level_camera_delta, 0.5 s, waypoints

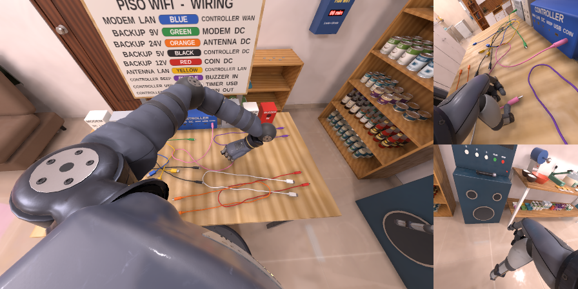R 572 461 30, 16 94 30, 88 0 -47, 72, tips 15 -12 123, 15 106 124, 6 43 74, -10 40 66, -21 39 60. L 73 605 377, -4 99 16, 97 0 24, 12, tips 18 -28 106, 18 -66 108, 7 -44 75, -10 -41 66, -21 -39 60. Base. Head 33 54. Camera 623, 0 81 58, 100 0 0

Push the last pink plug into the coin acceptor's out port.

R500500500500500500499t500500500i500500500m500500500r500500500l500500500 L501526505500495500500t500500500i500500500m500500500r500500500l500500500
